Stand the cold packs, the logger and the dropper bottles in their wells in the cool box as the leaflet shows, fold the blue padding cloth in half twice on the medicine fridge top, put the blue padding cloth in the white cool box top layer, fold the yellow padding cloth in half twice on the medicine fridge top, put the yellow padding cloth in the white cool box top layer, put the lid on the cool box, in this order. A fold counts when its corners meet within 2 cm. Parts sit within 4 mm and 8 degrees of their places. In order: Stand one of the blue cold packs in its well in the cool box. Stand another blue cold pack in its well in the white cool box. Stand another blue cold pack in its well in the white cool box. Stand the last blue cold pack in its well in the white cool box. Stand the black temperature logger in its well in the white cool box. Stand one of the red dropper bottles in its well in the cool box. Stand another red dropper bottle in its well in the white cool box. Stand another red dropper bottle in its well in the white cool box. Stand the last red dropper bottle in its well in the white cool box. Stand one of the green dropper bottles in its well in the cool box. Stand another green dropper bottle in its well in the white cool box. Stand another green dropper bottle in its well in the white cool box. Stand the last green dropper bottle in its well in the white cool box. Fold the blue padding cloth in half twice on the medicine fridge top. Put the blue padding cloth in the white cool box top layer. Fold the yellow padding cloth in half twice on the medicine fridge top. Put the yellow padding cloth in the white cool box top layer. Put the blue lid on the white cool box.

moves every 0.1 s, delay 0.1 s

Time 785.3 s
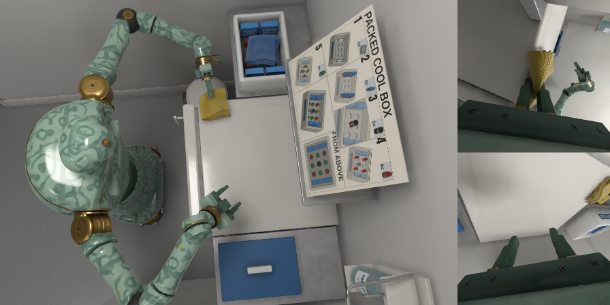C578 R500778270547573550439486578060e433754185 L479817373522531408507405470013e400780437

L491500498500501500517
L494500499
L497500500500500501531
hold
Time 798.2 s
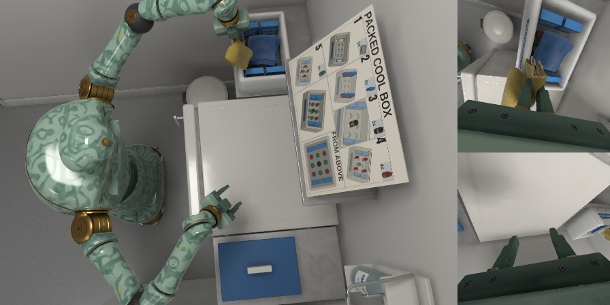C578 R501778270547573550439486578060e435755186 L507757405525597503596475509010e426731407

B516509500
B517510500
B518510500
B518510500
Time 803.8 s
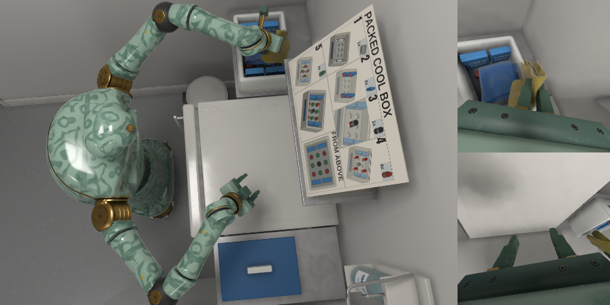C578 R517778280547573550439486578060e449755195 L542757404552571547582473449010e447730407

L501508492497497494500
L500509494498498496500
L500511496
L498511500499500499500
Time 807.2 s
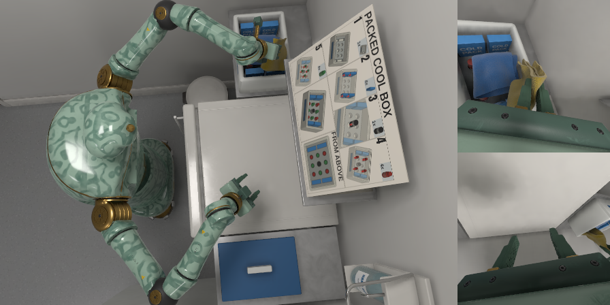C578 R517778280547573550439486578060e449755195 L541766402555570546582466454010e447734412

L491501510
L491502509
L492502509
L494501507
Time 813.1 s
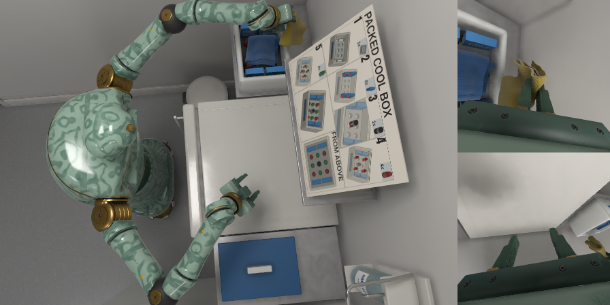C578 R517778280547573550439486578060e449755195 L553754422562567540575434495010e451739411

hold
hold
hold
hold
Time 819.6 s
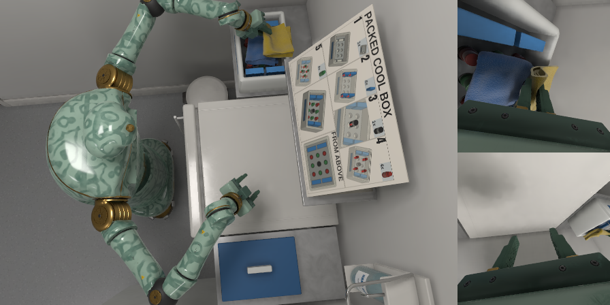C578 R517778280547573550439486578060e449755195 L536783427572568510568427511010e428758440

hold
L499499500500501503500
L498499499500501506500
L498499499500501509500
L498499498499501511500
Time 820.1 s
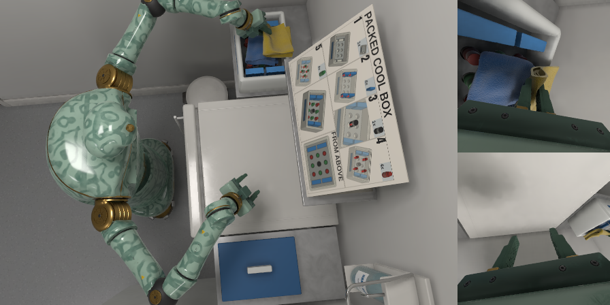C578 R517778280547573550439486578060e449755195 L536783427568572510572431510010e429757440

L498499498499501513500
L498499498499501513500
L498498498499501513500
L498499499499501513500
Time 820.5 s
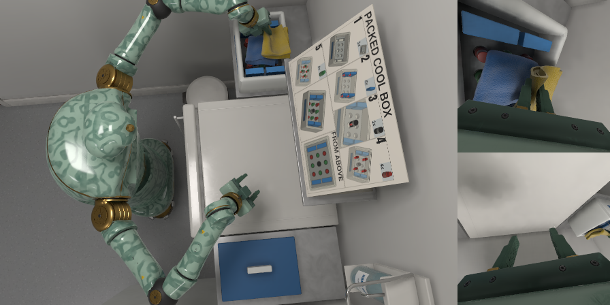C578 R517778280547573550439486578060e449754195 L535783426555583507583445510010e435753435

L498499499499501513500
L498498499499501513500
L498498498499501512500
L498498498499501512500
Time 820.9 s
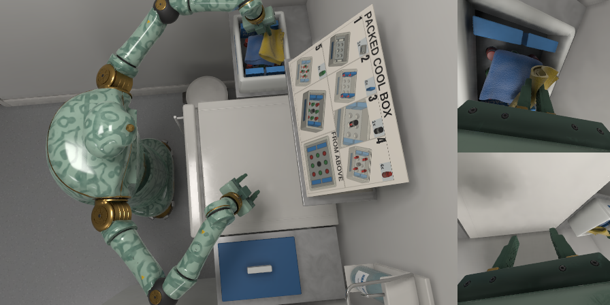C578 R517778280547573550440486578060e449754195 L535783426538592504592462510010e443749427

L497499499500501512500
L498498499500501510500
L498498499500501507500
L498498499499500505500
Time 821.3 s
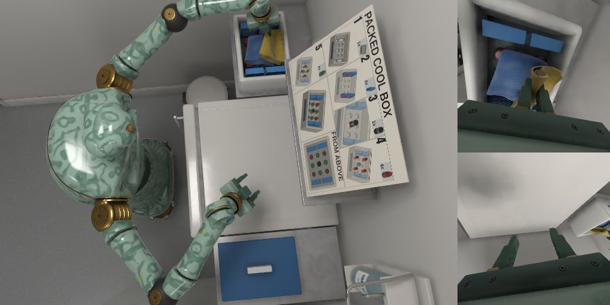C578 R517778280547573550440486578060e449754195 L534782425525597503596475509010e450746417

hold
L499499500500500501500
hold
hold
L497500500
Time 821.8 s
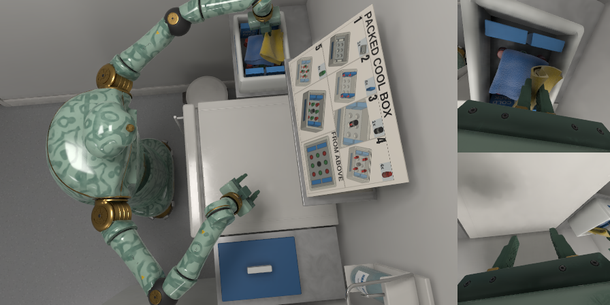C578 R517778280547573550439486578060e449754195 L534782425521598502597479509010e453746414

L494501500500500499500
L491502500500500498500
L489502499500500498500
L489502499500500498500
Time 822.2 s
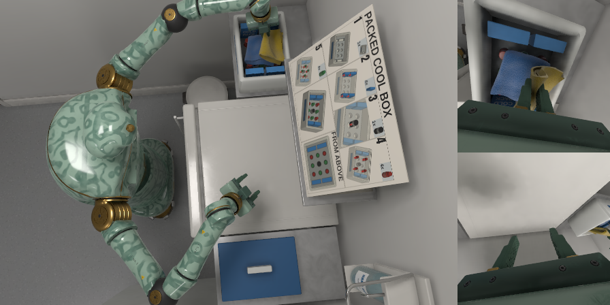C578 R517778280547573550439486578060e449755195 L532783425522597503597477509010e450746418

L489502499500500498500
L489503500500500498500e485500515
L490504500499500497500e485501515
L490504500500500496500
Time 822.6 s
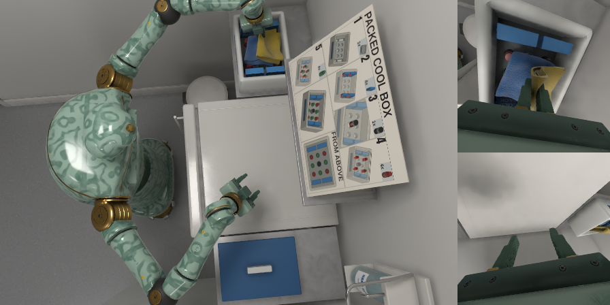C578 R517778280547573550439486578060e449755195 L528784425526597503596474509010e443746425

L490504499500500496500
L491503499500500497500
L492503499500500497500
L495502499
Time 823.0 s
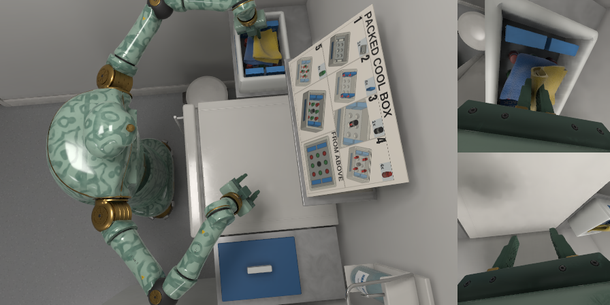C578 R517778280547573550439486578060e449755195 L525786424531595503595469509010e437748431

L496501500500500498500
hold
hold
hold
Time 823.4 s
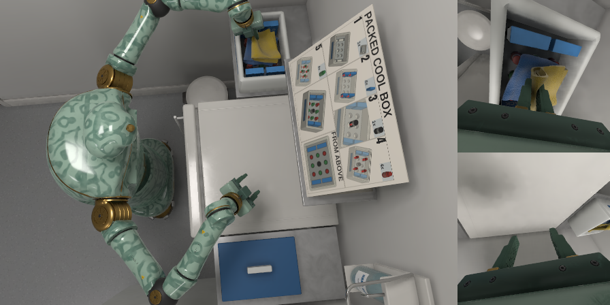C578 R517778280547573550439486578060e449755195 L523787424534594503594466509010e434749434

L501500500500500501500
L503501500500501502500
L504502499500501502500
L504501499500500502500
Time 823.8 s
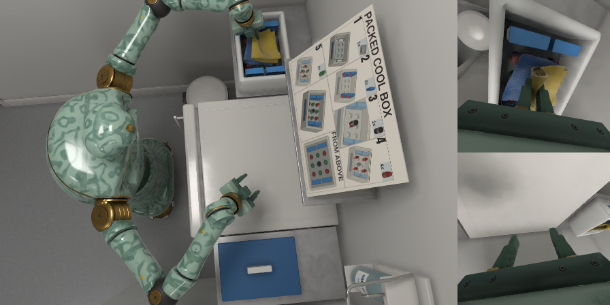C578 R516778280547573550439486578060e449755195 L524787424533594503594467509010e436749433

L502500500
hold
hold
hold
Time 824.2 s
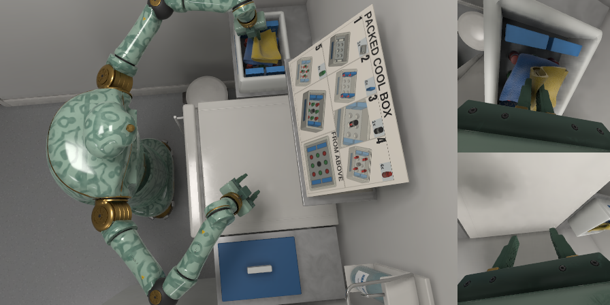C578 R517778280547573550439486578060e449755195 L525788424531595503595469509010e438749431

L499499499500500500512
L499498499499500500524
L499498500500500499500
L498497500500500498500
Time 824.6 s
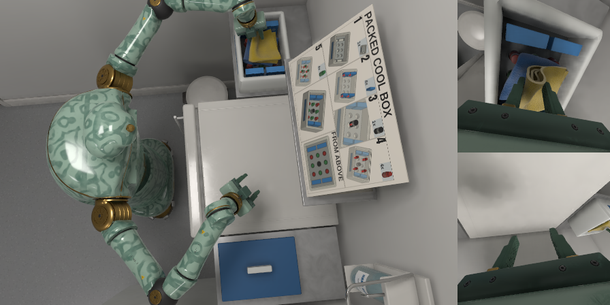C578 R517778280547573550439486578060e449755195 L525787424531595502595469509034e438749431

L497495500500500498500
L496493500500500498500
L496490500500500497500
L495488500500500497500
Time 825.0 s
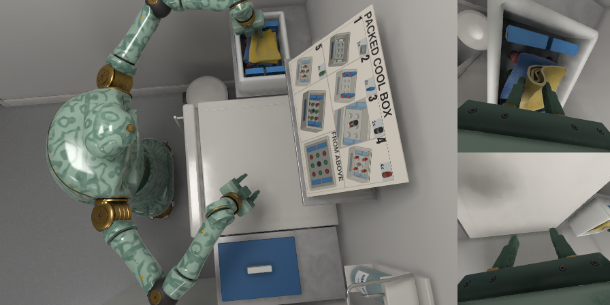C578 R517778280547573550439486578060e449755195 L524786424533594503594467509034e436749433

L494487500500500497500
L494487500500500497500
L494488500501500497500
L494488501501500496500
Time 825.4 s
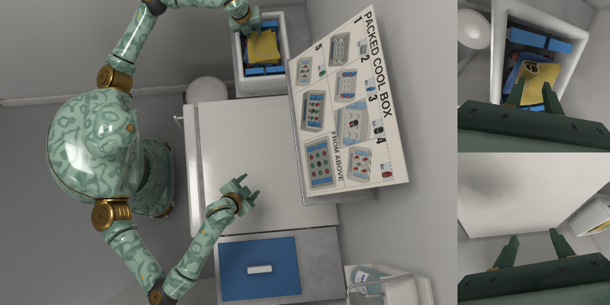C578 R517778280547573550439486578060e449755195 L522781424538593503592462509034e432748434

L493489501500500494500
L493490502500500492500
L492491503501500490500
L492492503501500489500
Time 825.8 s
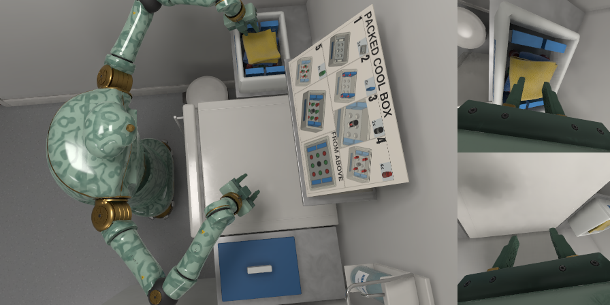C578 R517778280547573550439486578060e449755195 L519776425547588504588453508034e427748438

L492493502501500489500
L492493503500500489500
L492493503500500490500
L492494503501500492500
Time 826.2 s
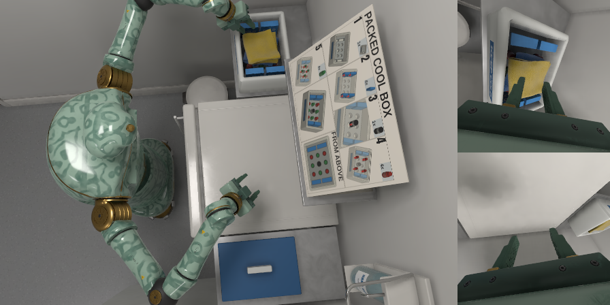C578 R517778280547573550439486578060e449755195 L516774425559581505580441508034e419753443

L494496501501500494500
L497497500500500496500
L498498500
hold
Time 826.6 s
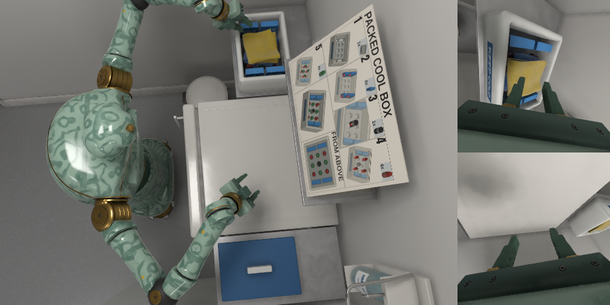C578 R517778280547573550439486578060e449755195 L514772426567574506574433507034e414756446

hold
hold
L502499500502504499494
L505499501504508499500
L507500502506512499500
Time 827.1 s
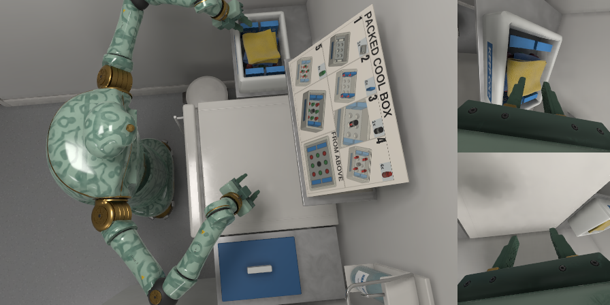C578 R517778280547573550439486578060e449755195 L514771426567574505574433505028e414757446

L509500502507514499500
L509499503507515499500
L509499502507515499500
L509499502508516498500e503496498
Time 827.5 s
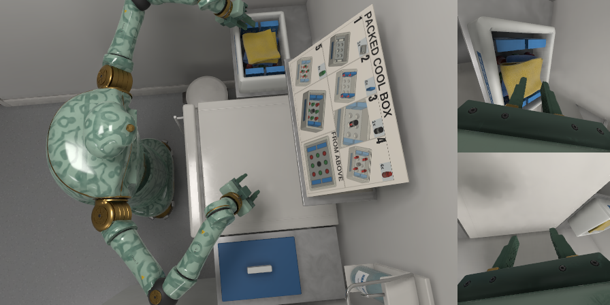C578 R517778280547573550439486578060e449755195 L517772427568573500573433488028e416757445

L509499502508516498500
L509499502508516498500
L509500503507515499500
L509500503507515499500
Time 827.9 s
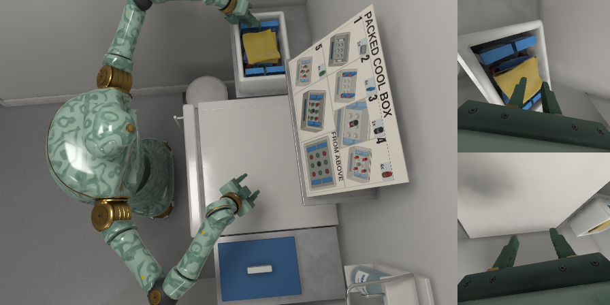C578 R516778280547573550439486578060e449755195 L522772428568572492565435461028e417756444

L508501502508516498500
L508502503508516498500
L508502504508515498500
L509504504507515499500
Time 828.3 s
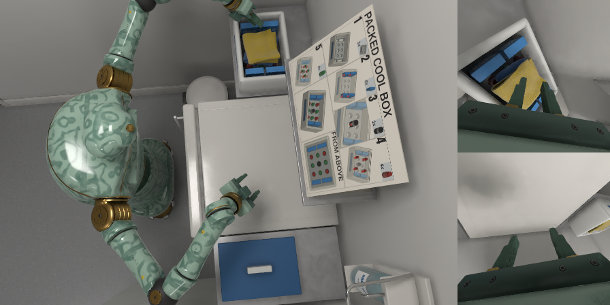C578 R517778280547573550439486578060e449755195 L525772429567573486554439442028e421755443

L510505504507516499500
L510506504508516498500
L509507505508515498500
L509508505508515498500
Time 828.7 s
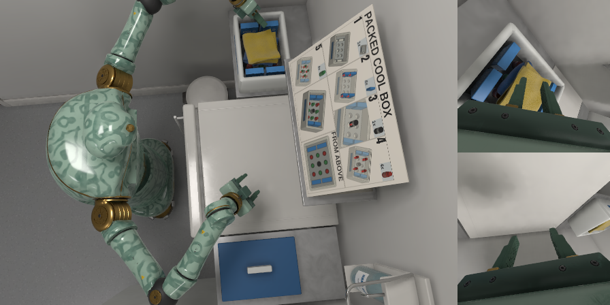C578 R517778280547573550439486578060e449755195 L530775431564574478536446424028e426755441

L509508505508515498500
L508507504507514499500
L506506504506512499500
L504504503504509499500
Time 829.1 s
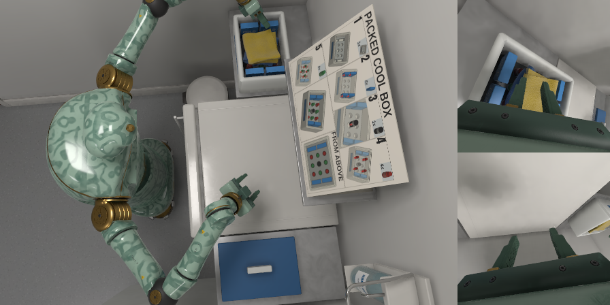C578 R517778280547573550439486578060e449755195 L533778434560575474519454413028e432755437

L503502502503506499500
hold
L500500500
hold
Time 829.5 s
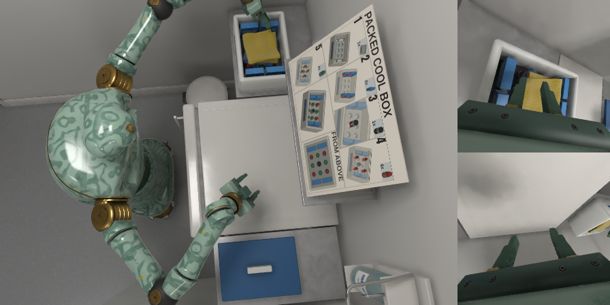C578 R517778280547573550439486578060e449755195 L535780435557576471508459409028e436755435

hold
L500501500
L501503500
L501506500
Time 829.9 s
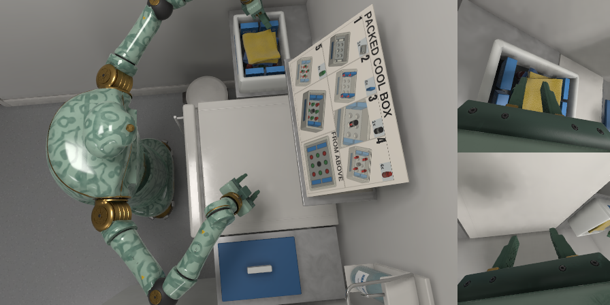C578 R517778280547573550439486578060e449755195 L535780435558576471508459409028e435756435

L502507499
L502508499
L502508499
L502508499
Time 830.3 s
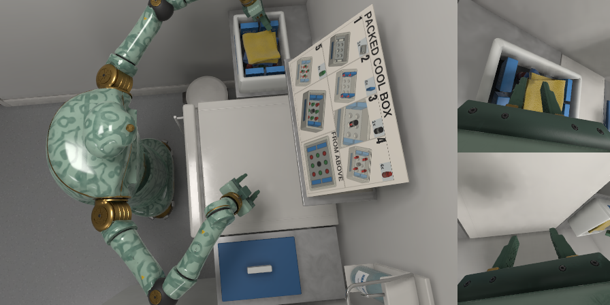C578 R517778280547573550439486578060e449755195 L536783435558577471508459409028e436757435

L502508499
L501507497
L500505495
L499503493
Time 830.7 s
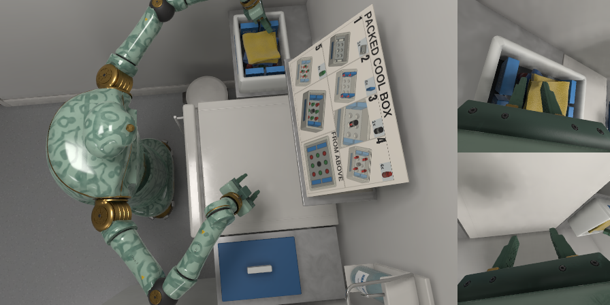C578 R517778280547573550439486578060e449755195 L537787434558577471508459409028e436758436

L500500493
L500499495
L500499497
hold
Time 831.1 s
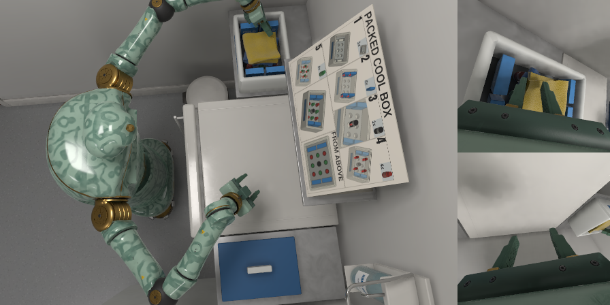C578 R517778280547573550439486578060e449755195 L538788431558576471508459409028e436759436

L499499499
hold
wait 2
L499497498500500501500
L499495497500500501496
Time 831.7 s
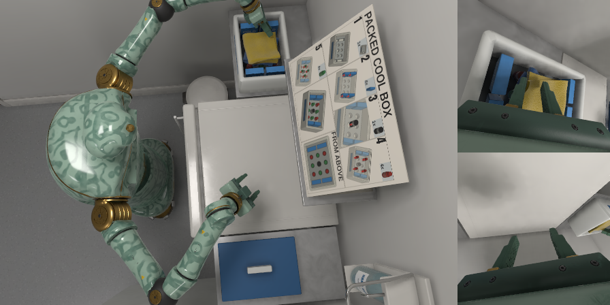C578 R517778280547573550439486578060e449755195 L538788431558576471508459409028e436759436

L499495496
L499496497500500500491
L500498500
L500499502500500500493
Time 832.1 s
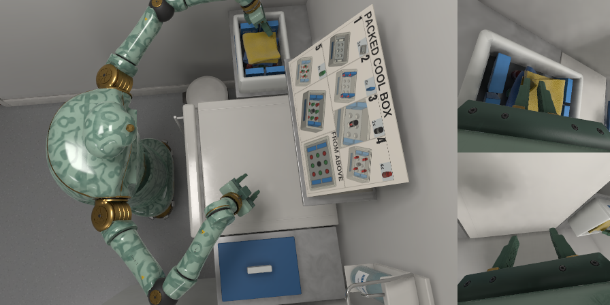C578 R517778280547573550439486578060e449755195 L538786430557577471509459409015e436758435

L499500504
L499501504500500500495
L499501504
L499501503
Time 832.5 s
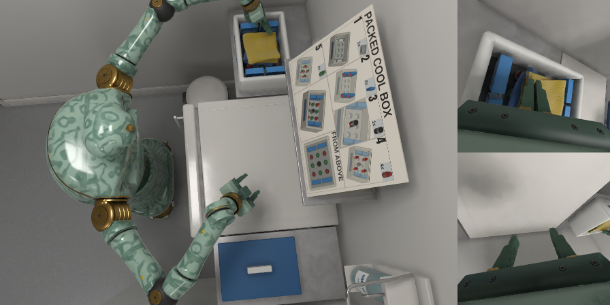C578 R517778280547573550439486578060e449755195 L538786431557577471509459409003e437758435

L499500502
hold
hold
hold
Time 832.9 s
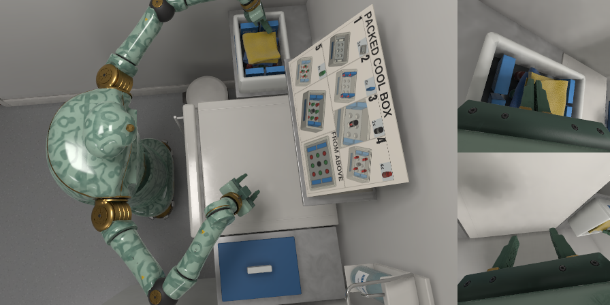C578 R517778280547573550439486578060e449755195 L538787432557577471509459409003e437758435

L501499500
L502499500
L503499499
L505498499500500499500
L505498499
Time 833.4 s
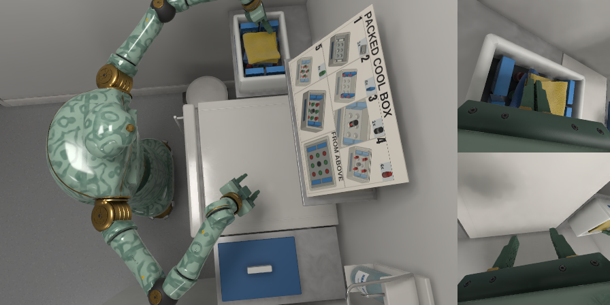C578 R517778280547573550439486578060e449755195 L539787432557577471509459409003e438758435

L505499499
L505499499
L504498499
L503498499
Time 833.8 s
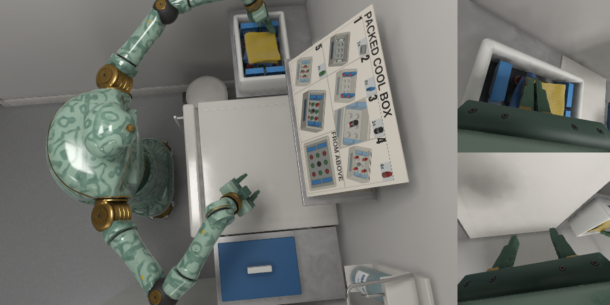C578 R517778280547573550439486578060e449755195 L541787432557577471509459409003e440758433

L502499500
hold
hold
hold
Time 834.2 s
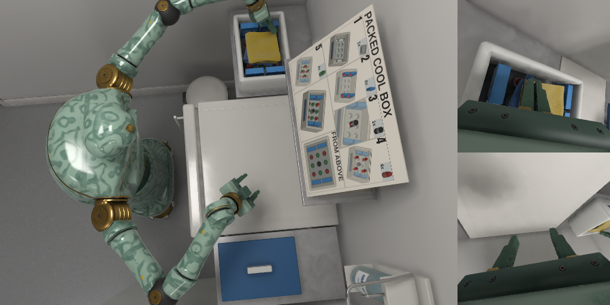C578 R517778280547573550439486578060e449755195 L542786431557577471509459409003e442758432

L500498500500500499500
L502497500500500499510
hold
L500499501500500500515
L499499504
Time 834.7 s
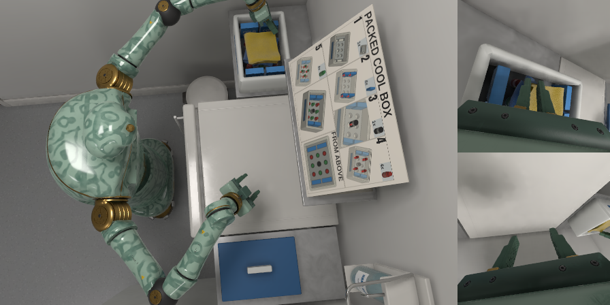C578 R517778280547573550439486578060e449755195 L543786431558576471508459409020e442758431

L499497505500500500508
L498495506
L497492507
L495487507
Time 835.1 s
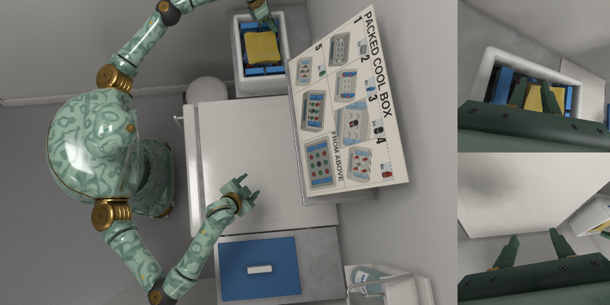C578 R517778280547573550439486578060e449755195 L542785434558576471508459409028e442757431

L493483506
L492483504
L492485502
L494490501
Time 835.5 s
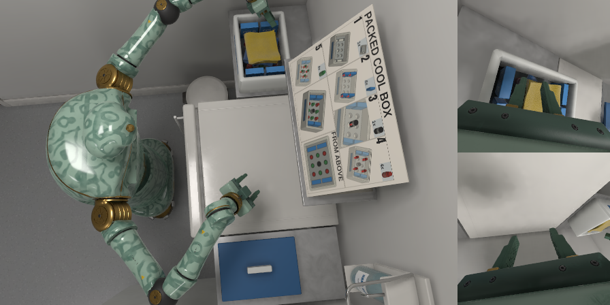C578 R517778280547573550439486578060e449755195 L540778436558576471508459409028e442755431

L496493500
hold
hold
hold
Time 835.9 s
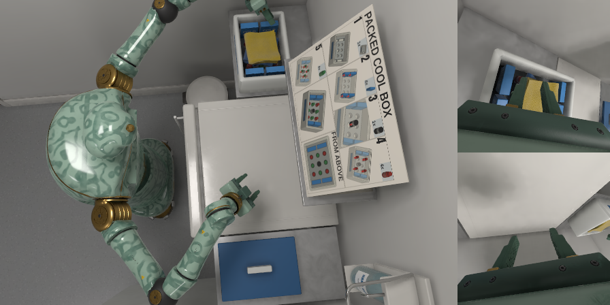C578 R517778280547573550439486578060e449755195 L539776436558576471508459409028e440754431

R500501491499502501495 L496499492502500500492
R501503481498504503500 L493499483504500500500
R501505470497506505500 L490497474506500500500e483492509
R502506464495507506500 L488497468508500500500e484490508
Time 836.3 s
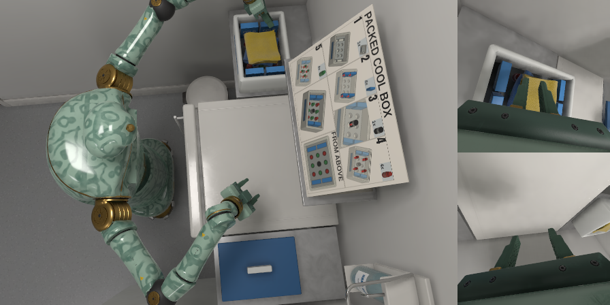C578 R517779275547575547443485581055e448755194 L537776431558577474508463408020e438753433

R502506461495507507500 L487497466509500500500
R502507461495507507500 L487498466509500501500
R502506461495508507500 L488498465508500501500
R502506460495508507500 L488499464509500501500
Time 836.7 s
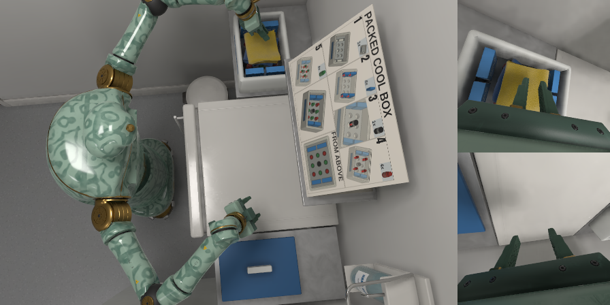C578 R519782259543582537453486587055e444755190 L533775417557580484509475404020e432750435

R502506460495508507500 L488500465509500500500
R502507461494508507500 L489502465509500500500
R502507461494508507500 L491505465509500501500
R501507461495508507500 L492506465509500501500
